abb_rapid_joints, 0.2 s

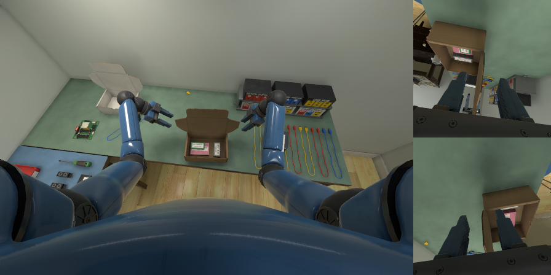R joints 9 20 89 26 -110 -88, 548 -202 174, 2 41 -91, -100 4 0, 45. L joints 16 26 73 47 -110 -96, 566 196 190, -4 -72 -69, 100 -5 0, 52. Torso joints 774. Base. Head 0 62. Camera 96 -1 880, 47 0 -88, 0 -100 0
T_ROB_R: MoveAbsJ [9.4,19.8,89.4,25.5,-110.3,-88.1], vmax, fine, tool0;
T_ROB_R: g_MoveTo 45.3;
T_ROB_L: MoveAbsJ [16.0,26.3,73.4,46.6,-110.2,-96.1], vmax, fine, tool0;
T_ROB_L: g_MoveTo 51.8;
Set_torso [773.5];
Set_base [0.0,0.0,0.0];
Set_head [0.0,61.9];

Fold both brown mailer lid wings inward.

T_ROB_R: MoveAbsJ [9.4,20.0,89.0,25.5,-110.1,-88.2], vmax, fine, tool0;
T_ROB_L: MoveAbsJ [15.9,26.2,73.3,46.4,-109.9,-95.9], vmax, fine, tool0;
Set_base [-0.2,0.0,0.0];
